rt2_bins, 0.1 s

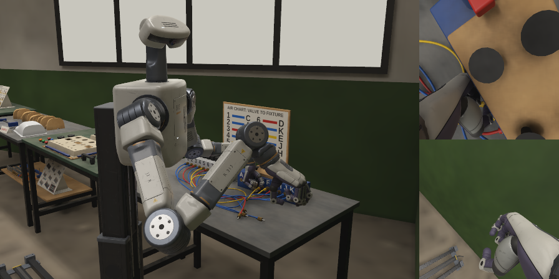R 498 -259 317, 0 0 -100, 100 0 0, 16, tips 17 25 106, 17 69 108, 6 44 74, -10 41 66, -22 40 60. L 371 633 33, 68 -35 -64, 59 -26 77, 0, tips 12 -37 104, 19 -58 108, 7 -45 62, -10 -43 56, -22 -42 51. Base. Camera 479 -1259 728, -19 96 -22, 98 20 0

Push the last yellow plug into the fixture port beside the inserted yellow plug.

0 128 128 128 128 128 128 212 128 128 128 128 128 128 128 128 128 128 128 128 128 128 128 127 128 128 139 147 133 255 128 128 128 128 128 128 128 128 128 128 128 128 128 128 128 128 128 128
